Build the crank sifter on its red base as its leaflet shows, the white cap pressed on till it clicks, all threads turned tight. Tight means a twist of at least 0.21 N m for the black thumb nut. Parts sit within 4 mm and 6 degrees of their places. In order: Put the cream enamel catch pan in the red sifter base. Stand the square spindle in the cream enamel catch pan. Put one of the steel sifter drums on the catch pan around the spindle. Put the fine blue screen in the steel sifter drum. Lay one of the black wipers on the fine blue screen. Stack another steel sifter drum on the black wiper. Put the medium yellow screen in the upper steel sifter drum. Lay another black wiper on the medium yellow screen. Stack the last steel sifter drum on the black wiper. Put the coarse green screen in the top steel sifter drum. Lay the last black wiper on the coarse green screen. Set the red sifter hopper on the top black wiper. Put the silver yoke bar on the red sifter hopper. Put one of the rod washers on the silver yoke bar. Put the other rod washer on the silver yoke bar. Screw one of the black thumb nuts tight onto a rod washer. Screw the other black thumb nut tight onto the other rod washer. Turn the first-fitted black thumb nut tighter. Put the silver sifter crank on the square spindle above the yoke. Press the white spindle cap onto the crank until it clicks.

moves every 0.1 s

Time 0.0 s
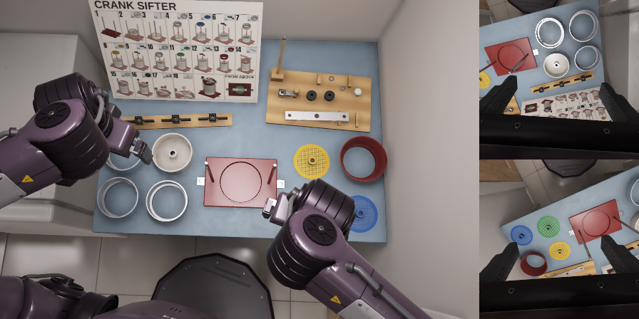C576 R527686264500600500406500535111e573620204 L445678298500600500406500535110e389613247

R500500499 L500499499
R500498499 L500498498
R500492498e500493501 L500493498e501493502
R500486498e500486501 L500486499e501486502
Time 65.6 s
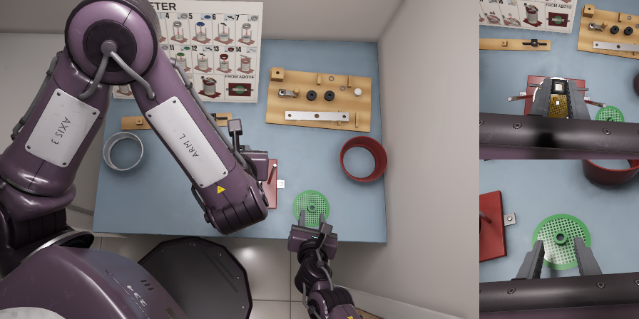C576 R548767277515571569598500479040e567667178 L501712307502585553600500496019e465601309

hold
L499500492e506496491
L499501486e511493482
L499503486e511498485
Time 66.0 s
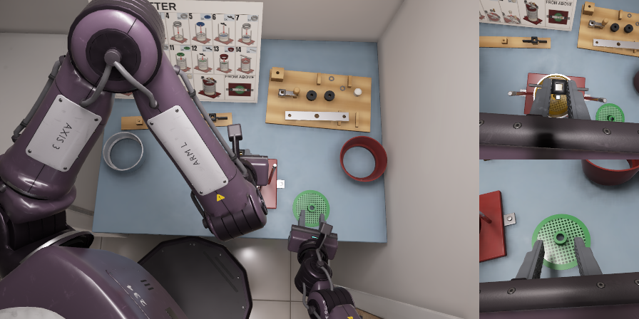C576 R548767277515571569598500479040e567667178 L501712304503585553600500495019e468599305

L499507489e510505493
L499510494
L499511499
L499513501
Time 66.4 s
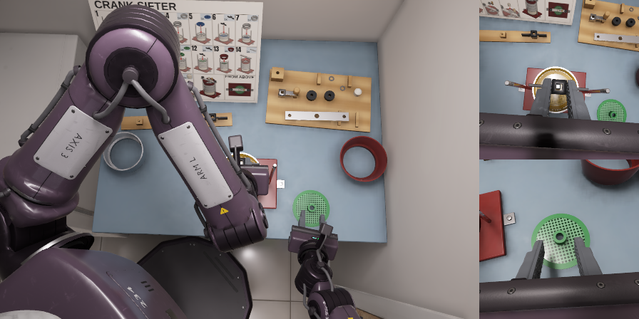C576 R548767277515571569598500479040e567667178 L501715301502585553600500496019e472601303

L498517500500500500500
L498526500
L499536499
L499543500
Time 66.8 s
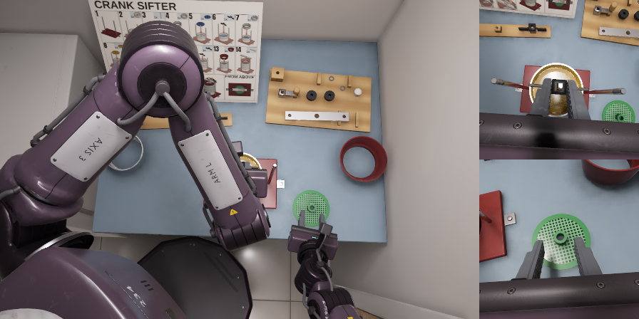C576 R548767277515571569598500479040e567667178 L501728301502585553600500496019e478611302

L499544500
L499537500
L498529499e506530505
L498519499e502523506
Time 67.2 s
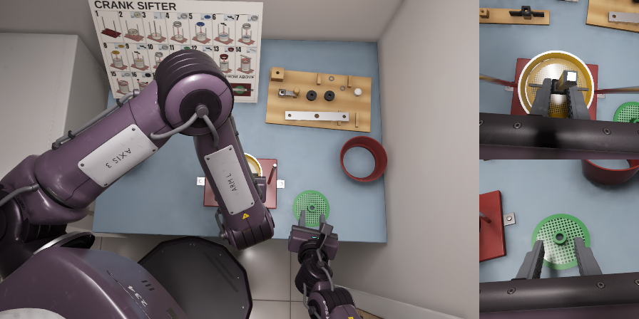C576 R548767277515571569598500479040e567667178 L501745301502585553600500496019e484625302

L498511500
L499504500
hold
hold
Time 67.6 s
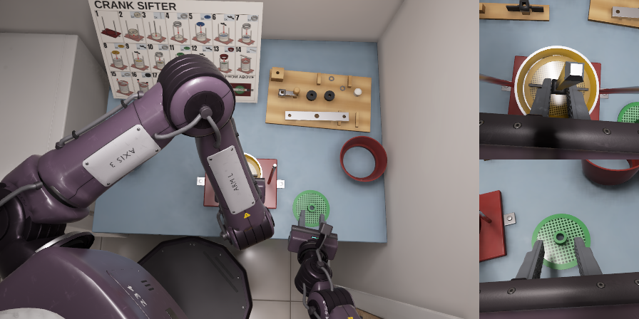C576 R548767277515571569598500479040e567667178 L501748301502585553600500496019e484629303

hold
hold
L498500501
L497499501
hold
